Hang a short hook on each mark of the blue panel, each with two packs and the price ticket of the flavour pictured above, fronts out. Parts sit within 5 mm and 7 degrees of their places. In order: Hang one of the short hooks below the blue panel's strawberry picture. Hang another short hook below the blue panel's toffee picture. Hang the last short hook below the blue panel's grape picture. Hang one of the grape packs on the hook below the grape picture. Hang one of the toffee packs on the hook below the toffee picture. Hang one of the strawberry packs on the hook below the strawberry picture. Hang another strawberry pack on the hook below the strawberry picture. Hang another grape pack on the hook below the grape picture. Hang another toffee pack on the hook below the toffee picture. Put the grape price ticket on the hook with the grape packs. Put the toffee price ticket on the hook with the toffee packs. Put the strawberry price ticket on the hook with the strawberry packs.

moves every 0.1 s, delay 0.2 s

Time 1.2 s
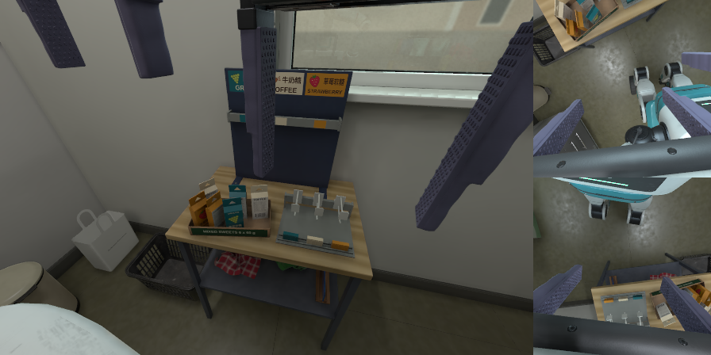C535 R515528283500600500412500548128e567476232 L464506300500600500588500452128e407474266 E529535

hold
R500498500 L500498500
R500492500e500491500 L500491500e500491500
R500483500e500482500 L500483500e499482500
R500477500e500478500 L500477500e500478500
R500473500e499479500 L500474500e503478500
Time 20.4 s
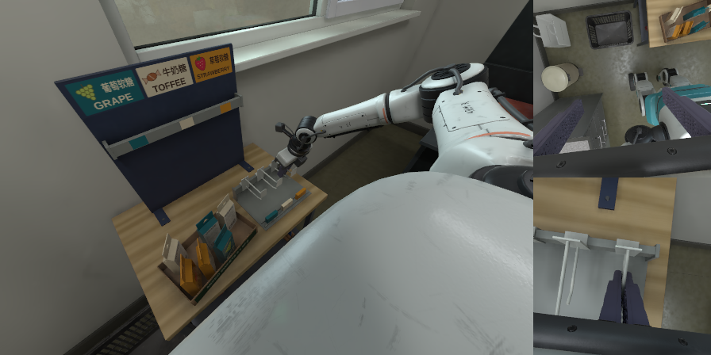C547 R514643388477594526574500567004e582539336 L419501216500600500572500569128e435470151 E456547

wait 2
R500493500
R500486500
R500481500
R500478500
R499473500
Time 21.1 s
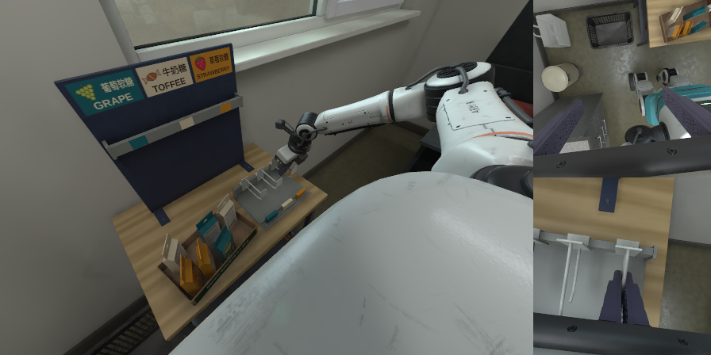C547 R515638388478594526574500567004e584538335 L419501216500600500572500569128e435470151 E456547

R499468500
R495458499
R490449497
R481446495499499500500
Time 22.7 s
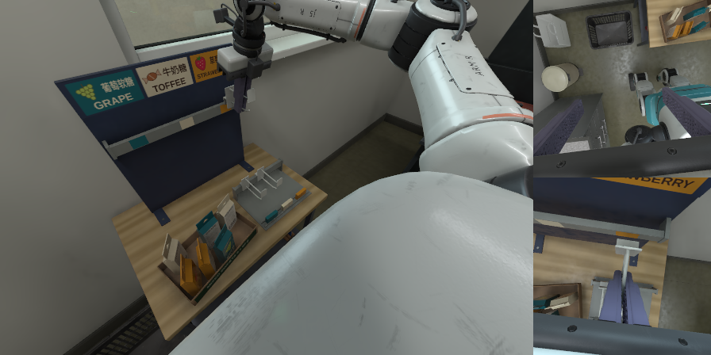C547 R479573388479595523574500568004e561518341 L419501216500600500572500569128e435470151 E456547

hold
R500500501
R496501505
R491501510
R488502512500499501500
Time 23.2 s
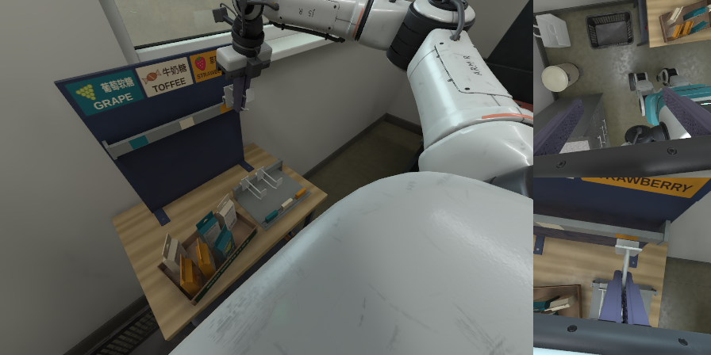C547 R479573389478595524574500568004e560518341 L419501216500600500572500569128e435469151 E456547

R488504512
R493506509
R497508504
R499510502
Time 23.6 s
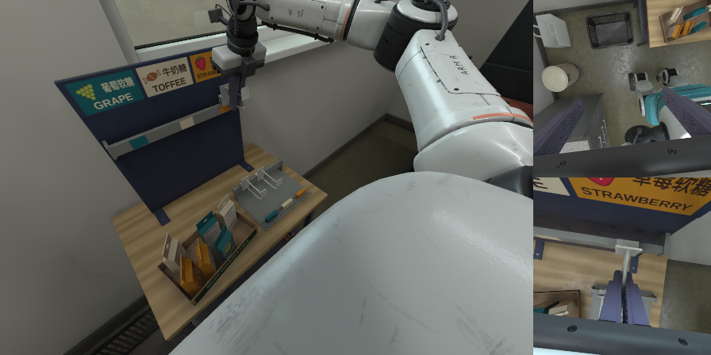C547 R474575394478595523573501568004e555519342 L419501216500600500572500569128e435469151 E456547

R500511501
R500510500
R500508500
R500505500
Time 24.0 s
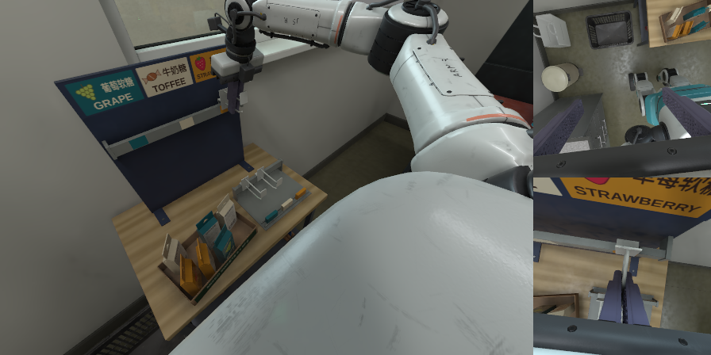C547 R474579394477594524573500568004e555521342 L419501216500600500572500569128e435470151 E456547

hold
hold
R500500500500500499527
hold
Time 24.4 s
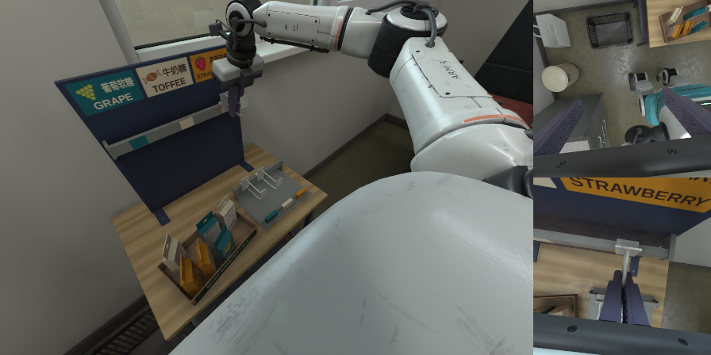C547 R474581394477594524573500568004e555521342 L419501216500600500572500569128e435470152 E456547

hold
hold
hold
hold
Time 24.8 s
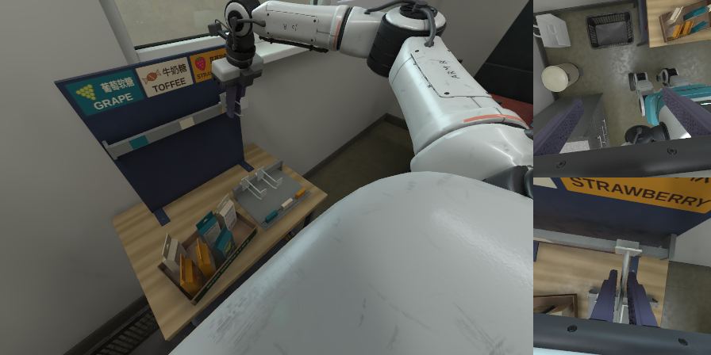C547 R474581394478595524573500568031e555521342 L419501216500600500572500569128e435470151 E456547

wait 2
R500492499
R501483499
R501471499
R502462498
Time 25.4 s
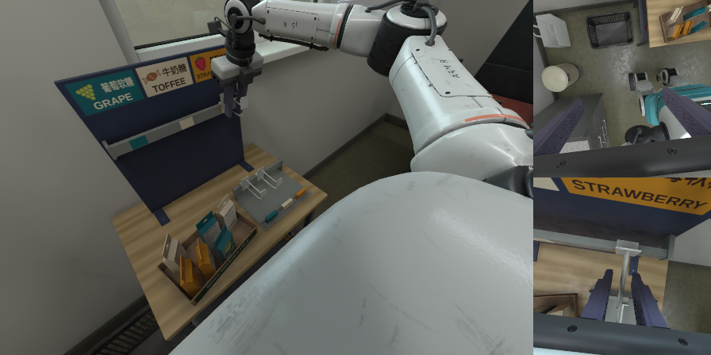C547 R474577394478595524573500568031e555520342 L419501216500600500572500569128e435469151 E456547

R504459495
R508463491
R516476483e518490495
R525490473e533497494
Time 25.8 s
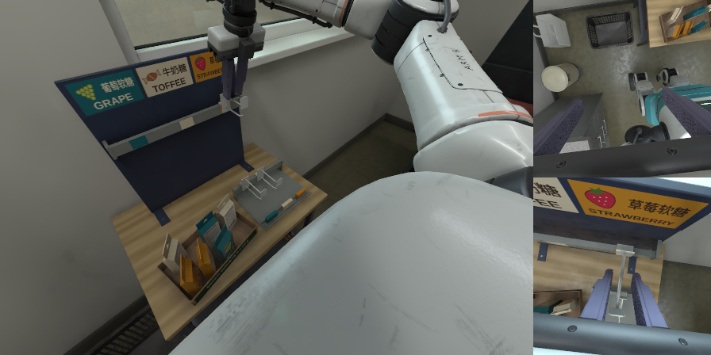C547 R476561392478595524573500568031e555514341 L419501216500600500572500569128e435469151 E456547

R534503466e545507492
R538513463
R534531471499500500500
R526547482
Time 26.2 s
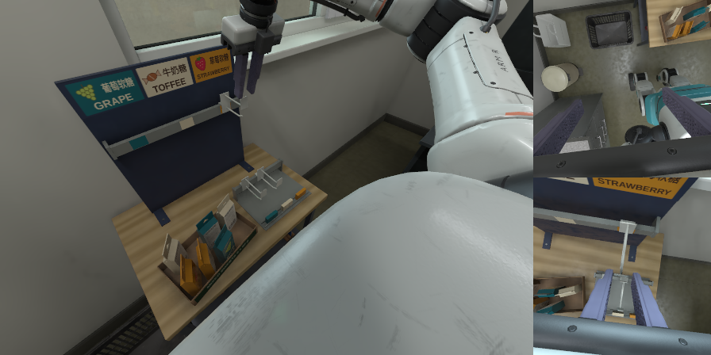C547 R489561378478594525573499568031e573517337 L419501216500600500572500569128e435470151 E456547

R520558490499500500500
R516559494
R515559495500501501500
R514558496
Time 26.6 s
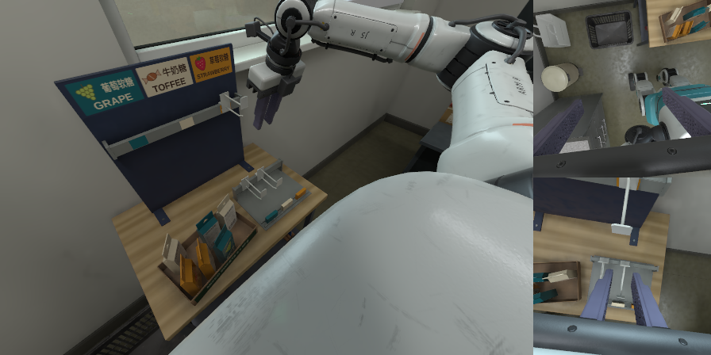C547 R499584373477594524573500568031e585527334 L419501216500600500572500569128e435470151 E456547

R510557499
R505555502e499506500
R499551506
R494545509
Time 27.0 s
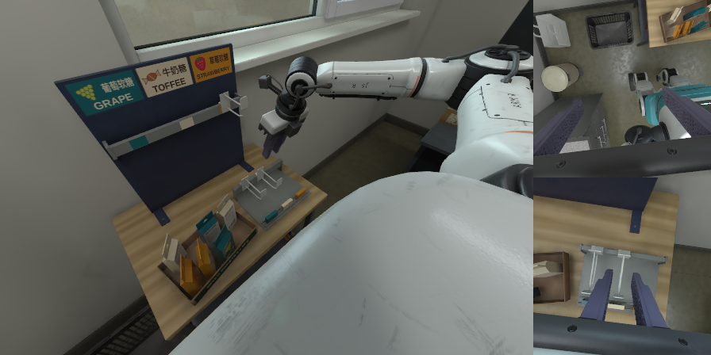C547 R503609372477594524574500567031e589533332 L419501216500600500572500569128e435470151 E456547

R495535507
R496521505
R498509502
hold
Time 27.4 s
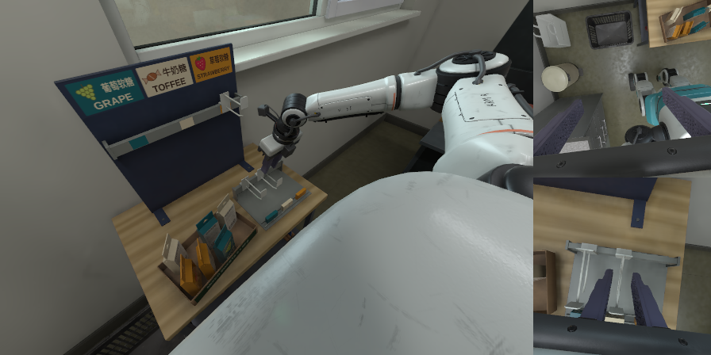C547 R501624375477594525574501568031e583535335 L419501216500600500572500569128e435470151 E456547

R500500500
hold
R500501500
R499507500501500500500
R499514500
R499520500
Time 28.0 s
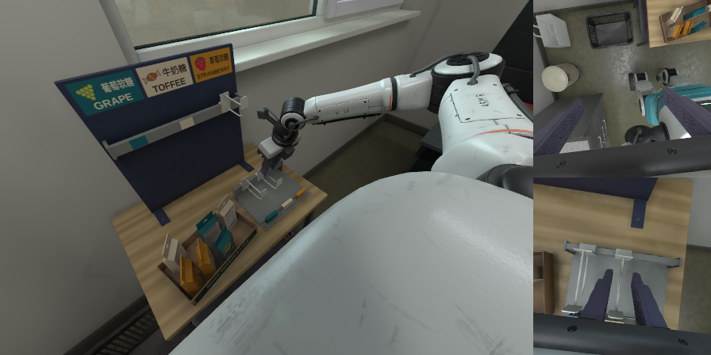C547 R501625376477594525574500567031e583535336 L419501216500600500572500569128e435470151 E456547

R500524500
R500525500
R500525500e489504505
R500522500
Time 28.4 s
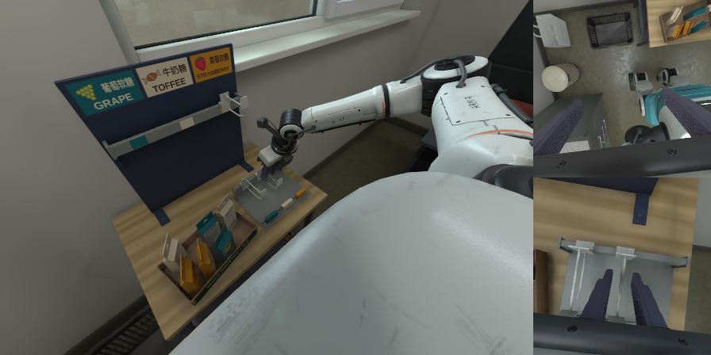C547 R501634376477594525574500567031e579538337 L419501216500600500572500569128e435470151 E456547

R500517500
R501509500
R500502500
R499500500
